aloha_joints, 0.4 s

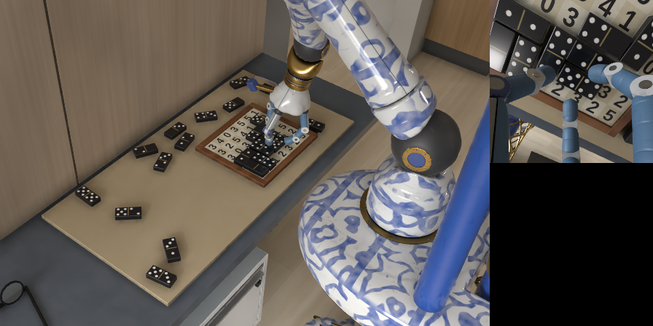R joints -9 42 -43 125 72 41 2, 425 -134 56, 15 14 -98, 0 -99 -14, 40, tips 0 -27 146, 25 14 146, -25 13 146. Torso joints 528. Base. Camera -147 835 995, 41 -61 -68, -80 -60 5
[-0.159, 0.741, -0.750, 2.186, 1.253, 0.715, 0.034, 0.28, 0.000, -0.027, 0.146, 0.025, 0.014, 0.146, -0.025, 0.013, 0.146, 0.528, 0.000, 0.000, 0.000]

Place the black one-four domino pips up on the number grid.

[-0.172, 0.725, -0.766, 2.186, 1.226, 0.724, 0.060, 0.30, 0.000, -0.029, 0.146, 0.026, 0.015, 0.146, -0.026, 0.014, 0.146, 0.528, 0.000, 0.000, 0.000]
